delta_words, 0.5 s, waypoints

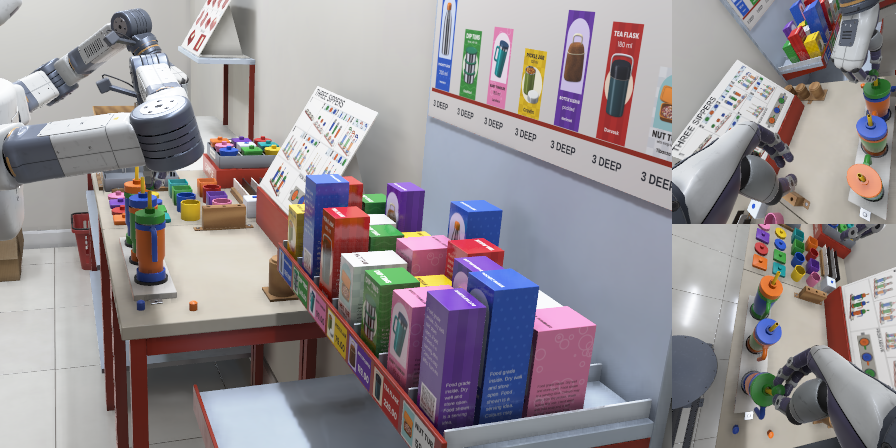R -351 398 1520, -7 93 -36, 18 37 91, 5, tips 15 38 124, 25 60 125, 6 55 124, -10 43 56, -22 42 50. L -376 310 1800, 0 100 0, -93 0 37, 15, tips 15 -32 124, 24 -62 125, 6 -62 125, -10 -40 66, -22 -39 60. Base. Camera 1471, 1 29 96, 100 -5 0

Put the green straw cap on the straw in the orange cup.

R left 2 down 3 near 8 tipaway 14 tipright 3 close 5t501515495i497487495m500497499r500499500l500500500 L right 0t500500500i500500500m500500500r500500499l500500500 B500500500
